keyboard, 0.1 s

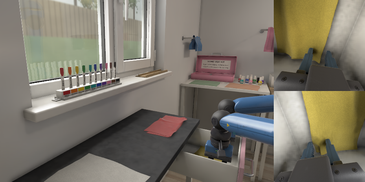R 408 489 823, 0 100 0, -87 0 50, 35. L 318 489 667, 0 100 0, 87 0 -50, 35. Base. Camera 1163, 0 23 97, 100 0 0

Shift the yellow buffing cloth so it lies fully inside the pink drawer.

-
